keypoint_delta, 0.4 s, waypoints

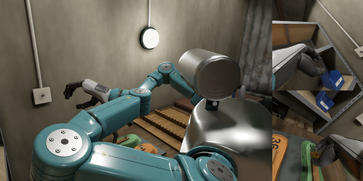R -134 542 826, 0 100 1, -100 0 -9, 28, tips 15 25 124, 24 68 126, 6 68 125. L -200 222 587, -79 55 27, 58 81 4, 31, tips 15 -24 124, 24 -70 125, 6 -70 125. Base. Camera 614, 0 30 95, 100 0 0

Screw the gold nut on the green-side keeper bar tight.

R498499502496500522503500475t500500500i500500500m500501500 L500499500502504500497497499t500500500i500500500m500500500 B500500500
